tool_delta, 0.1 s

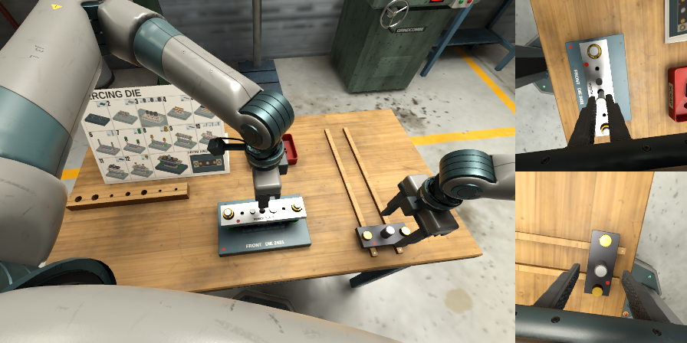R 361 602 223, 0 100 0, 12 0 -99, 76. L 11 511 262, 0 100 0, -12 0 99, 18. Base. Head 12 56. Camera 688, 0 83 56, 100 0 0

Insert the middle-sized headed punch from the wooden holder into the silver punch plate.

R500500500 L500499517500500500482 B500500500
